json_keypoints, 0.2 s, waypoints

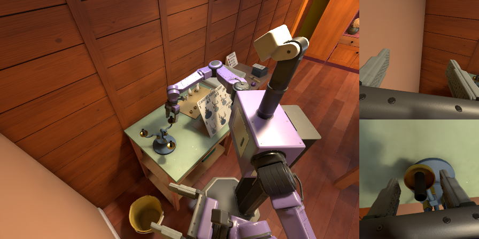R 473 -319 163, 10 13 -99, -77 64 1, 66. L 433 364 546, 94 -34 -7, -35 -93 -13, 94. Base. Camera 380 496 1001, 3 -69 -72, -100 -1 -4
{"right": {"points": [460.5, -335.3, 281.4, 505.8, -346.9, 162.7, 439.5, -291.5, 163.4]}, "left": {"points": [320.8, 405.0, 554.5, 413.2, 310.9, 538.5, 453.1, 416.7, 553.5]}, "base": [0.0, 0.0, 0.000]}

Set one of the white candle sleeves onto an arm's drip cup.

{"right": {"points": [429.6, -375.5, 291.2, 476.4, -386.7, 173.1, 409.4, -332.1, 173.0]}, "left": {"points": [319.7, 405.6, 553.9, 412.2, 311.5, 537.9, 452.1, 417.3, 553.0]}, "base": [0.2, 0.0, 0.000]}
